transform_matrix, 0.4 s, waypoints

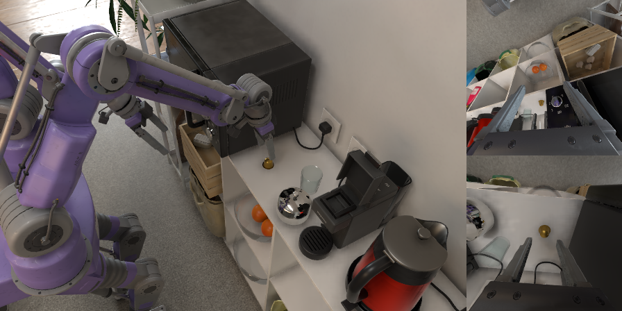R 530 -89 789, 20 0 -98, 0 100 0, 51. L 269 48 834, 44 -16 -88, 34 94 0, 80. Camera 120 -710 1613, 29 59 -75, 89 -46 -2
right matrix: -0.979 -0.004 0.204 0.530 -0.004 1.000 -0.001 -0.089 -0.204 -0.002 -0.979 0.789; gripper: 0.051
left matrix: -0.832 0.338 0.441 0.269 0.299 0.941 -0.157 0.048 -0.468 0.001 -0.884 0.834; gripper: 0.080

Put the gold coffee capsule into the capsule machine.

right matrix: -0.979 -0.004 0.204 0.540 -0.004 1.000 -0.001 -0.087 -0.204 -0.002 -0.979 0.742; gripper: 0.045
left matrix: -0.831 0.338 0.442 0.269 0.299 0.941 -0.157 0.048 -0.469 0.001 -0.883 0.834
